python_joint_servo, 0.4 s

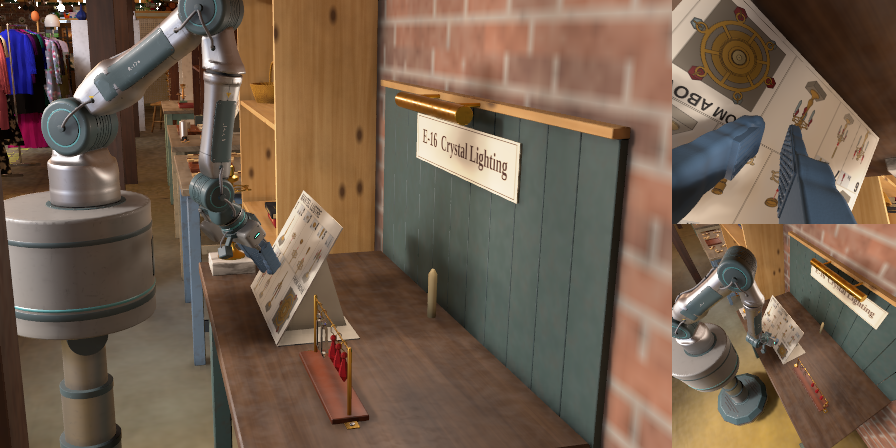R joints 44 47 141 -55 -42 -8, 397 -169 151, 57 20 -79, -30 95 3, 20. Torso joints 414. Base. Camera -264 -1781 681, 45 86 -24, 89 -46 0
arm.servo_j([0.774, 0.826, 2.457, -0.965, -0.727, -0.147])
arm.gripper.move(0.020)
torso.move(0.414)
base.move(0.000, 0.000, 0.000)

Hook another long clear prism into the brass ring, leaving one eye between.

arm.servo_j([0.959, 0.852, 2.348, -0.867, -0.632, -0.053])
